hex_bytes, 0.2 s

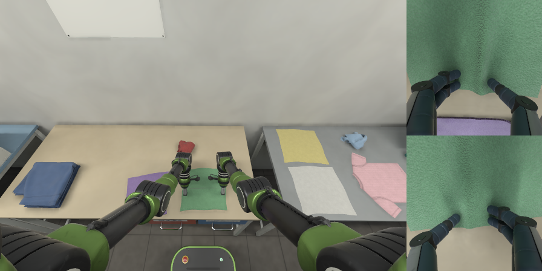R 113 998 388, 0 100 1, 0 -1 100, 48, tips 0 -34 145, 12 31 147, -12 31 146. L -103 997 383, 0 100 2, 0 2 -100, 47, tips 0 32 146, 12 -32 147, -12 -32 147. Base. Head 0 52. Camera 1797, 0 78 62, 100 0 0

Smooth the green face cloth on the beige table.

800800800800800800A8B80082F7F98007D47FC8007D47FD8017F8813800800800A8F8007D57FC80082880080083B800800800800800800
